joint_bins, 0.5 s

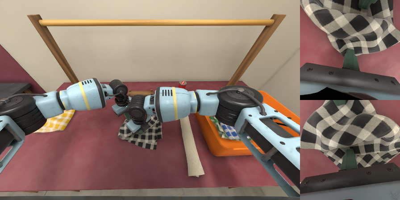R joints 110 5 -102 88 83 -76 39, 456 52 816, 2 3 -100, 72 -70 -1, 0. L joints 106 28 -94 82 -91 80 98, 543 131 818, -10 -8 -99, -69 72 1, 0. Torso joints 406. Base. Head 0 45. Camera 195 0 1314, 71 0 -70, 0 -100 0

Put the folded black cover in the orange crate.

133 139 122 148 127 133 112 0 128 128 128 128 128 128 128 0 128 128 128 128 128 128
